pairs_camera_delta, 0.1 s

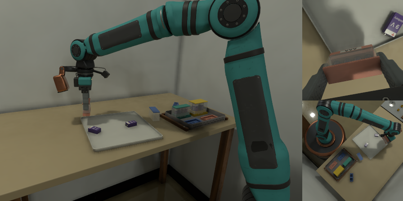R -278 14 840, -6 96 29, 25 30 -92, 79. Camera 367, 6 -95 -29

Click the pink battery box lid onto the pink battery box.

position x=+70 y=-13 z=+11 rotation rx=-0.8 ry=+11.1 rz=+2.8 grip=-11
